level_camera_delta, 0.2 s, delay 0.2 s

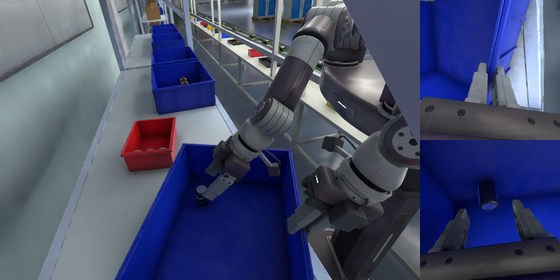R -26 399 395, -60 80 4, -6 0 -100, 70. L 135 362 236, -45 89 9, 87 46 -17, 14. Camera 482, -4 57 82, 100 7 0

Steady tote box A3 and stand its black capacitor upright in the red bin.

R476531505500501500500 L499500500501500502496
